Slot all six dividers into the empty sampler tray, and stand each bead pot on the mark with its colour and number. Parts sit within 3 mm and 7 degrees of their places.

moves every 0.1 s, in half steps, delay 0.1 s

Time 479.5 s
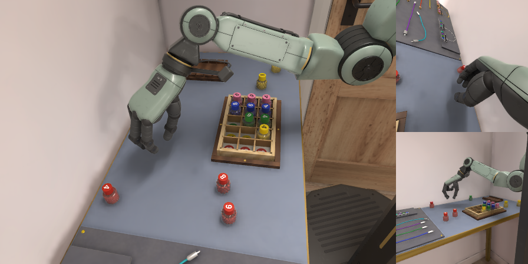C545 R462620360486599503429493430026t519534649i531579650m508578650r486549579e574586386

R417500431506490507500
R420502434506490507500
R428502440504490507500
R442508452502492506500
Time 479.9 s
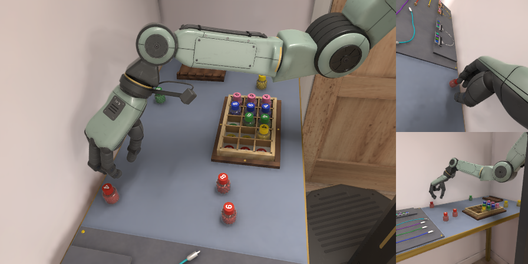C545 R445621346483598506435494424026t519534649i531579650m508578650r486549579e557574380

R462518470501496504500
R481520485501498504500
hold
hold
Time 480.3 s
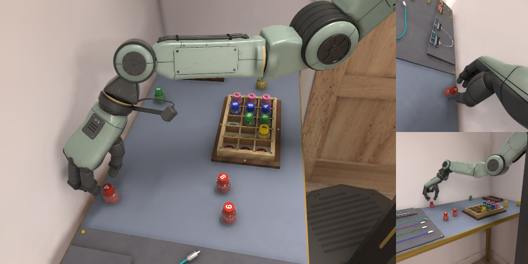C545 R441624343481598507436493423026t520534649i531579650m508578650r486549579e552569377

R501500502
hold
hold
hold
R500514500
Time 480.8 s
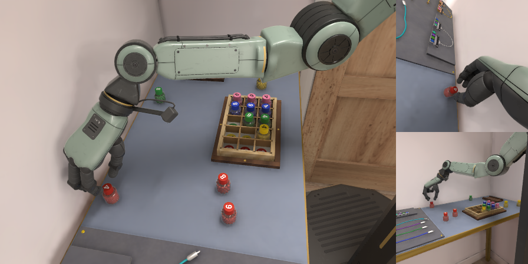C545 R441624343481598507436493423026t520534649i531579650m508578650r486549579e553570377

R500526500
R500530500
R502526499
R502514499
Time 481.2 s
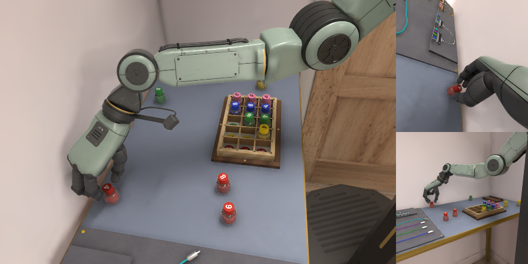C545 R441630343481598507436493423026t520534649i531579650m508578650r486549579e552570377

hold
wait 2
Rt500502500i499497500m500498500
Rt500506500i499494500m500495500
Ri500494500
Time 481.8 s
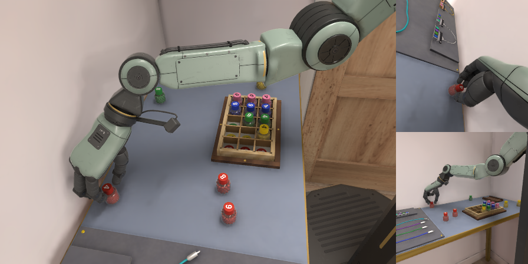C545 R441630343481598507436493423023t520535649i531577650m508577650r486549579e552570377

Rt500505500i500494500m500495500
Rt500500499i500498500m500495500
Rm500495500
Rt500503499i500497499m500500499
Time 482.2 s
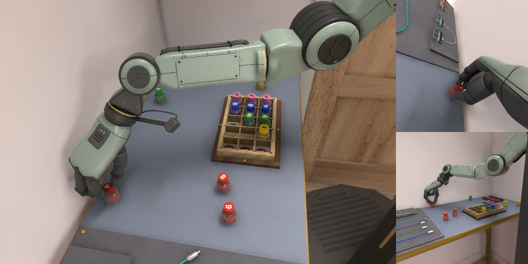C545 R441630343481598507436493423016t519537649i531573651m508571650r486549579e552570377

R500500500t501509499i500495499m500500499r500500499
Rt501513497i499494498m500498498r500500496
Ri499494498m500496498
Rt501509498m500496499r500500496
